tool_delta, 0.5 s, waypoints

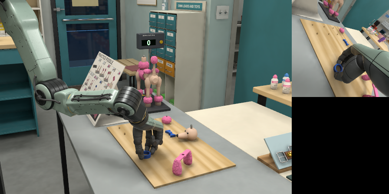R 1 520 947, 0 100 0, 56 0 83, 30, tips 20 29 149, 31 79 150, 8 78 150, -13 48 75. Camera 1327, 0 32 95, 100 0 0

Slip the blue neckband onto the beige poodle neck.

R511546444500500499485t501510498i499494499m500495499r500501495
